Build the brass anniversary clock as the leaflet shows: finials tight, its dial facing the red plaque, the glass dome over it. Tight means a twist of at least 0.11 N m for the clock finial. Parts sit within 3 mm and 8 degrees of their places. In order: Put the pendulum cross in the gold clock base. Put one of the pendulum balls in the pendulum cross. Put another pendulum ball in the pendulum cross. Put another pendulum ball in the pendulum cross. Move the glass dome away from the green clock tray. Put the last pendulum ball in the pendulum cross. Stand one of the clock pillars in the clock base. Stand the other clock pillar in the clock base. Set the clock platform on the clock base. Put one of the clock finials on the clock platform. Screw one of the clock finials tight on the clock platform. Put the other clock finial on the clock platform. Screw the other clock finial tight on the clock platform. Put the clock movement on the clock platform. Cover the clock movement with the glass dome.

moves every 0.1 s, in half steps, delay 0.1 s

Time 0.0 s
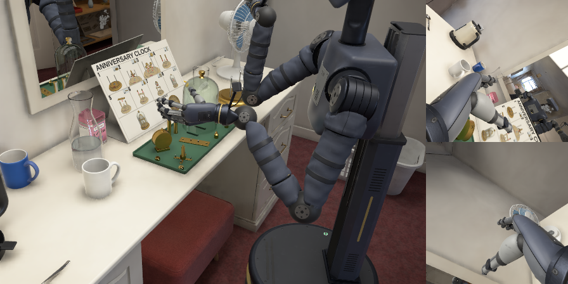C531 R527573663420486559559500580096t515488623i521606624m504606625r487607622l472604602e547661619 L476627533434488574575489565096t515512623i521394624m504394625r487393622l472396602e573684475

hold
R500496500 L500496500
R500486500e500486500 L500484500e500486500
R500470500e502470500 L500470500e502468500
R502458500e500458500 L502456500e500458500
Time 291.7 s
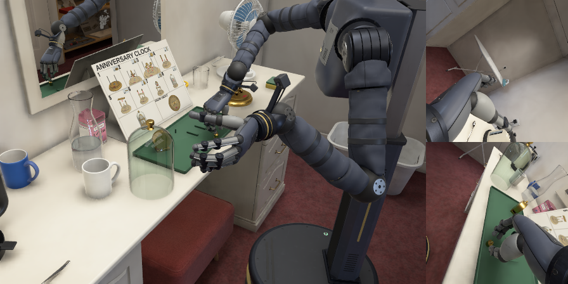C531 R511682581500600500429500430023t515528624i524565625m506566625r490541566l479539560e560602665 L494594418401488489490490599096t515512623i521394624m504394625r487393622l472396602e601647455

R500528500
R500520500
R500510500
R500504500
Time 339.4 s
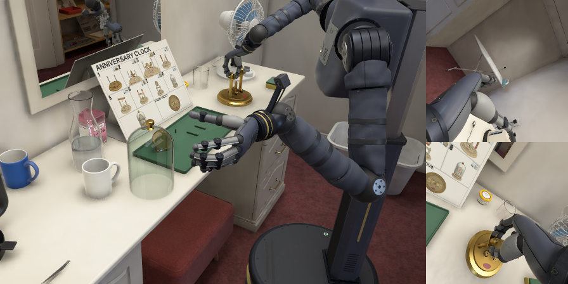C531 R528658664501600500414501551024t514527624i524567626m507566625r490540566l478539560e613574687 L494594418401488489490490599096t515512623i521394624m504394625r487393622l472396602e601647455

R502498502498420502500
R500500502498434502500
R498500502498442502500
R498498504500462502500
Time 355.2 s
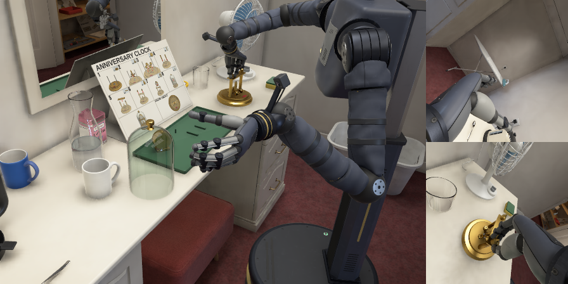C531 R527657664500600500554500584011t511533624i524559625m505560625r490543556l478542551e581595680 L494594418401488489490490599096t515512623i521394624m504394625r487393622l472396602e601647455

Rt503493500i500508500m501506500r500498506l501497503
Rt503496500r500499504l501498505
Ri500503501m501501500r500499503
Rr500499505l500500502
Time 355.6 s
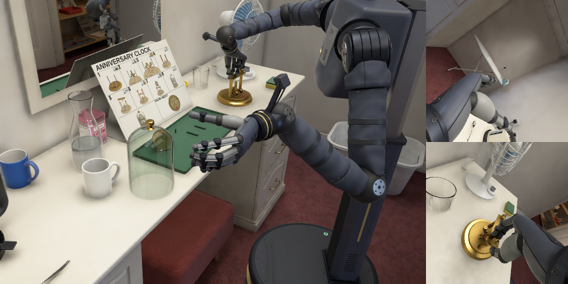C531 R527657664500600500554500584025t514527624i524567625m505567625r490541560l479539555e581595680 L494594418401488489490490599096t515512623i521394624m504394625r487393622l472396602e601647455

Rm501500500l500501503
Rr500500504
Rl500500503
Rr500500501
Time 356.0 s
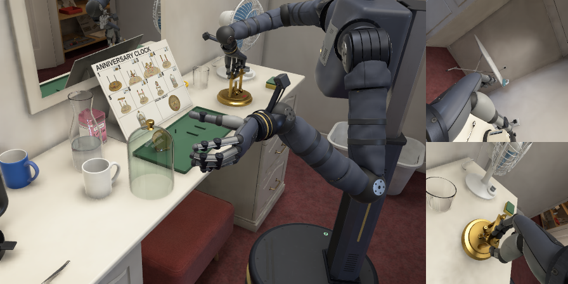C531 R527657664500600500554500584025t514527624i524567626m506567625r490540565l479540558e581595680 L494594418401488489490490599096t515512623i521394624m504394625r487393622l472396602e601647455

hold
Ri500499500
R500498500
R500496500500478500500
R500498500500438500500
R502500500500410500500
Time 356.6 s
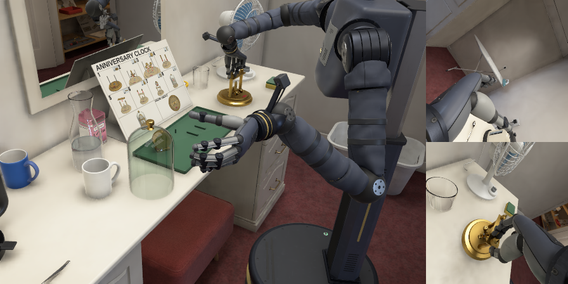C531 R527657664500600500543500590024t514527624i524566626m506567625r490540566l478539559e584593681 L494594418401488489490490599096t515512623i521394624m504394625r487393622l472396602e601647455

R504500500500402500500
R504498500500402500500
R502498500500402502500
R502500500500400502500
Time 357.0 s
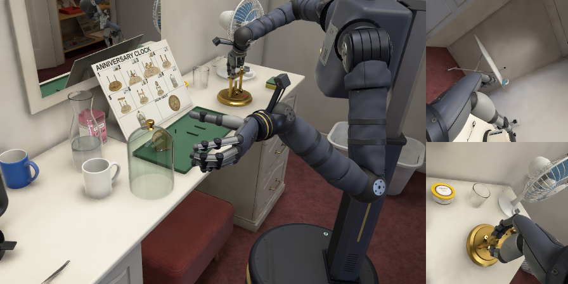C531 R527657664501600500472500596024t514527624i524566626m506567625r490540566l478539559e599585686 L494594418401488489490490599096t515512623i521394624m504394625r487393622l472396602e601647455

R502500500500400500500
R502498500500422500500
R502498502498462502500
R500500502
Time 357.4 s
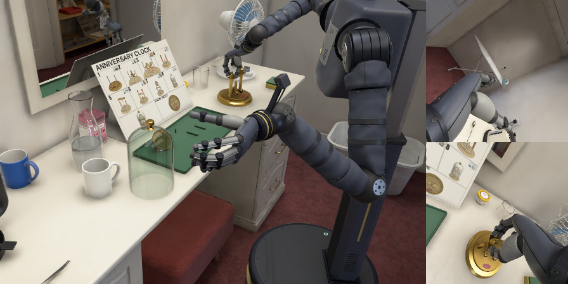C531 R527657664501600501421500561024t514527624i524566626m506567625r490540566l478539559e611576687 L494594418401488489490490599096t515512623i521394624m504394625r487393622l472396602e601647455

hold
Rt501504500i500494500m500495500
hold
Ri500494500m500495500
